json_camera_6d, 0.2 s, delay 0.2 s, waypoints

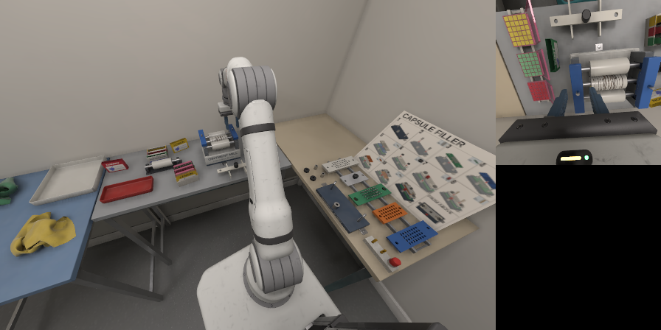R -78 -196 826, 0 69 73, -94 24 -23, 42. Camera 634, 0 -69 -73
{"arm": {"position": [-0.078, -0.196, 0.826], "rotation": [0.332, 0.687, -0.647, -0.943, 0.240, -0.230], "gripper": 0.042}}

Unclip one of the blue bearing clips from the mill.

{"arm": {"position": [-0.080, -0.179, 0.862], "rotation": [0.332, 0.691, -0.642, -0.943, 0.240, -0.229], "gripper": 0.042}}
